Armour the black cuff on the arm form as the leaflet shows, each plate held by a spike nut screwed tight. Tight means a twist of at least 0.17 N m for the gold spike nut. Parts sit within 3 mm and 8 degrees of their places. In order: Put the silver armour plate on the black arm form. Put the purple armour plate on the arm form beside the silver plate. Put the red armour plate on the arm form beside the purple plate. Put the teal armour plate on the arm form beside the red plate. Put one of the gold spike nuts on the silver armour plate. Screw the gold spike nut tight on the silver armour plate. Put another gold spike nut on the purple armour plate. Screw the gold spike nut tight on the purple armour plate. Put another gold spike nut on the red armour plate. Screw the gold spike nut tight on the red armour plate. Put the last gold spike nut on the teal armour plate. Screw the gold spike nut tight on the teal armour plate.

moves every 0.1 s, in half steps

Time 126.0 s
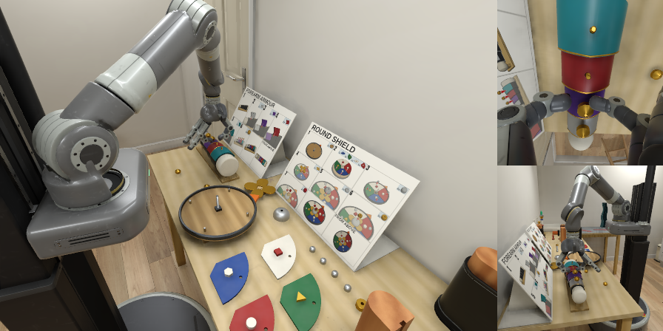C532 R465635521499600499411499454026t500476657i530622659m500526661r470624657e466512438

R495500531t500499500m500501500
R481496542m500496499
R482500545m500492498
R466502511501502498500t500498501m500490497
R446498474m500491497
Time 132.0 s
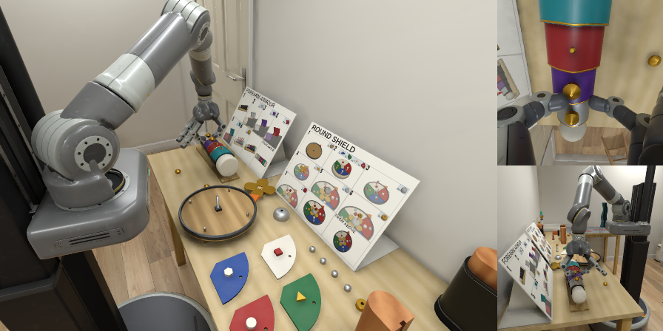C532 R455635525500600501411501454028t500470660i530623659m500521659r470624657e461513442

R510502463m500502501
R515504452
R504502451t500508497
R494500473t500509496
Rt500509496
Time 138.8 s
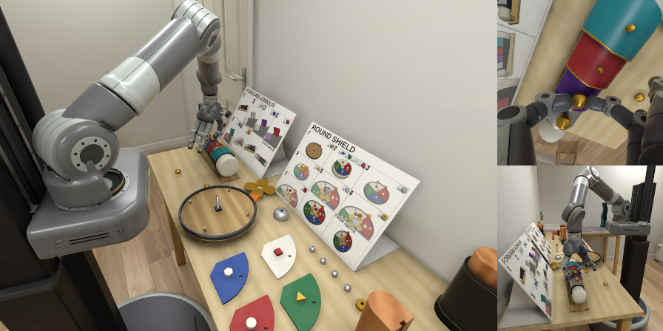C532 R460635523498600497441497419017t500478657i530607671m500518659r470603672e467516440

R500510500500536500500r500494503
R500512500500540500500i500497501r500494503
R500512500500542500500
R500512500498542499500i500498501
R500512500498542499500i500496502
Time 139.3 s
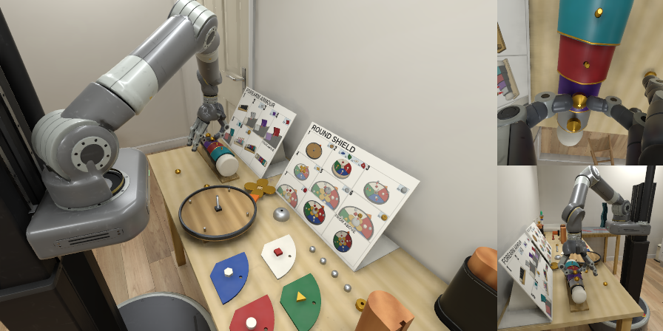C532 R460635523497600498416497446017t500478657i530601674m500519659r470595676e465514440

R500510500500542500500
R500510500500542500500
R500512500500542500500i500497501
R500512500500544500500
R501510498500542500500
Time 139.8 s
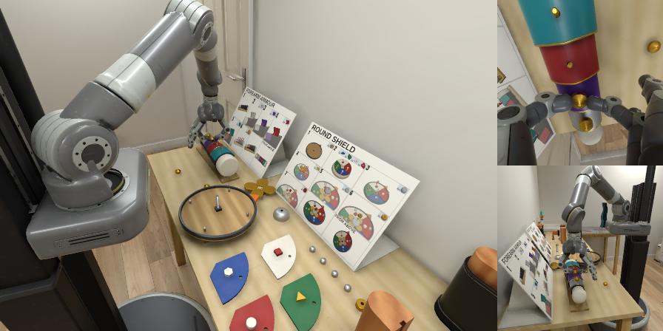C532 R460635523496600500402497483017t500478657i530596676m500519659r470595676e463513440

R501510498498538499500
R500512500498526499500
hold
hold
R501506498t500510495i500499500m500484492
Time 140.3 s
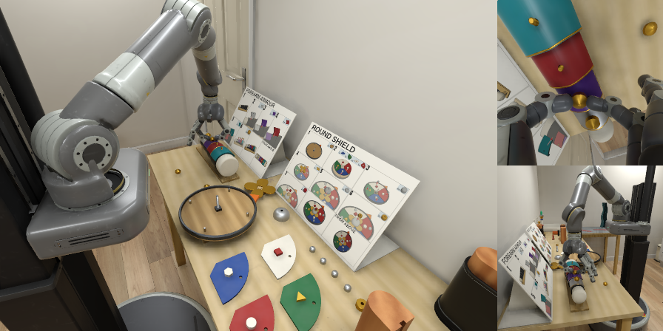C532 R460635523497600500400497500017t500478657i530595676m500519659r470595676e462512441

R501502498t500503499i500499500m500494498
R501500498t500499500i500501500m500501500
R501500498t500498500i500501500m500502500
R500500500t500497500m500503500
Rt500497500
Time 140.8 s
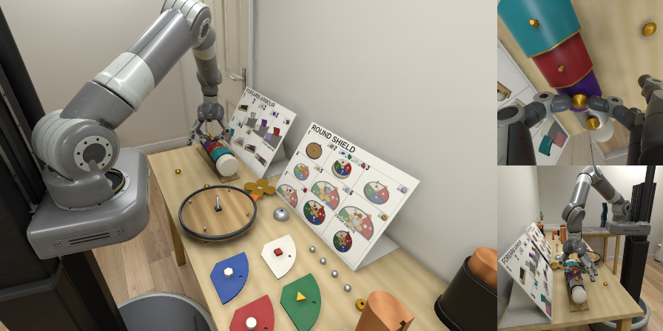C532 R460635523497600500400497501022t500475657i530596676m500521659r470595676e462511440

hold
hold
R501500498500470500500i500508496m500502500r500508496
R501500498500436500500i500517491r500517491
R502500501500420500500i500519489r500517490
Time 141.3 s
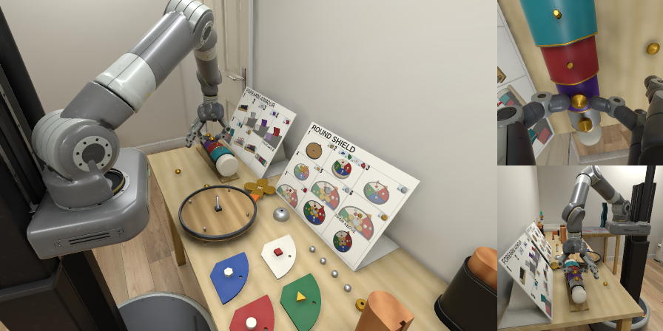C532 R460635523497600499403497477027t500473657i530603672m500523660r470603673e463512440

R502500501500416500500t500500501i500515490r500516489
R500500500500420500500i500510492r500513490
R498500499500430500500i500509493r500511491
R498500499500448500500i500507494r500507494
R500500500500466500500
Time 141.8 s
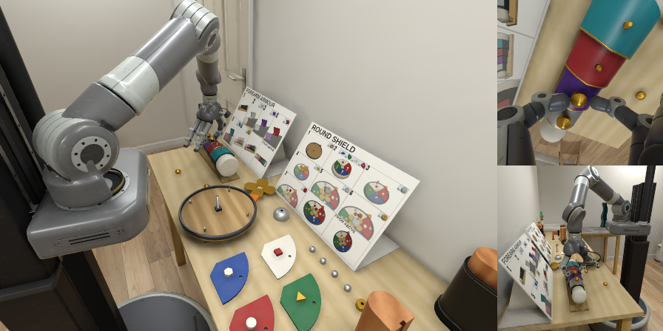C532 R460635523498600497443497418027t500473658i530623659m500524660r470623658e467515440

R503500499500484500500
Rr500501499
Ri500501499
hold
Rt500504500m500496501
Rt500505500
Rt500505500m500495500
